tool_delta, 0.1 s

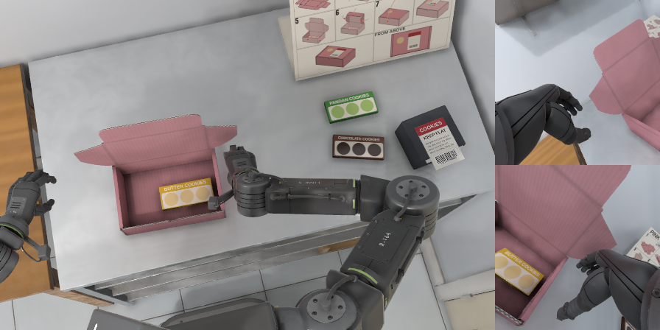R -35 1272 364, -9 100 -1, -18 0 98, 74, tips 12 -4 105, 17 82 105, 3 83 106, -11 83 103, -23 82 89. L -412 1188 303, 22 89 41, -2 42 -91, 32, tips 12 -17 105, 18 -61 105, 3 -62 105, -10 -62 102, -23 -64 92. Base. Camera 1402, 0 96 29, 100 0 0

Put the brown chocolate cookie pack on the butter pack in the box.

R441496492500493500499t500500500i500499500m500500500r500500500l500500500 L500500500500500500501t500500500i500500500m500500500r500500500l500500500
